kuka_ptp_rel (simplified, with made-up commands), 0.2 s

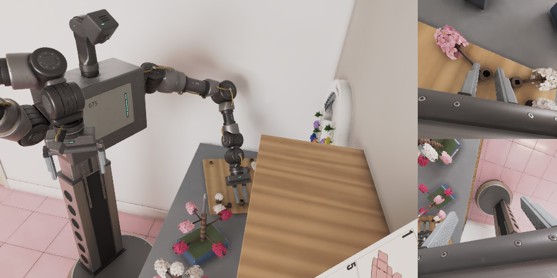R joints 155 41 -118 130 -74 47 -150, 363 -283 540, 0 0 -100, -60 -80 0, 110. L joints 58 61 -114 90 3 -4 -108, 514 380 38, 54 -40 -74, -60 -80 0, 27. Torso joints 830. Base. Camera 1014 -626 1086, -48 69 -54, 80 60 5

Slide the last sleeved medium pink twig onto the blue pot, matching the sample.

R: PTP_REL {A1 -0.10, A2 -0.06, A3 -0.05, A4 -0.12, A5 -0.01, A6 -0.06, A7 -0.09}
L: PTP_REL {A1 -2.09, A2 -0.41, A3 1.31, A4 1.81, A5 1.70, A6 -6.79, A7 3.74}
